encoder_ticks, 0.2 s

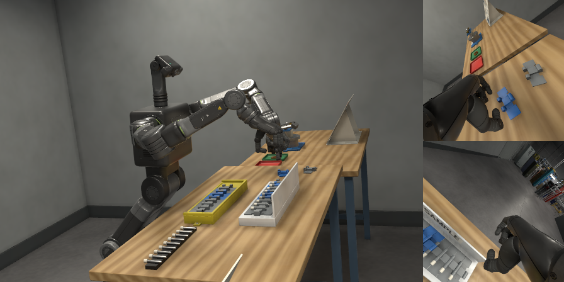R joints 93 55 -64 71 78 -78 4, 601 -401 231, 0 0 -100, 99 17 0, 21, tips 17 22 106, 17 73 107, 6 44 74, -10 40 66, -22 39 60. L joints 110 18 -121 87 97 -101 159, 485 173 70, 0 -1 -100, 13 -99 1, 22, tips 17 -21 106, 17 -72 108, 6 -44 74, -10 -40 66, -21 -39 60. Torso joints 293. Base. Camera 991 -1916 580, -36 91 -18, 93 35 -11
3106,2669,1317,2850,2939,1163,2093,21,17,22,106,17,73,107,6,44,74,-10,40,66,-22,39,60,3302,2250,672,3038,3150,901,3860,22,17,-21,106,17,-72,108,6,-44,74,-10,-40,66,-21,-39,60,293,0,0,2048

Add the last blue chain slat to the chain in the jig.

3106,2670,1317,2851,2940,1163,2092,22,17,21,106,17,73,107,6,44,74,-10,40,67,-21,40,59,3264,2250,658,3003,3140,912,3881,22,17,-21,106,16,-72,108,6,-44,73,-10,-40,66,-21,-39,59,293,0,0,2048
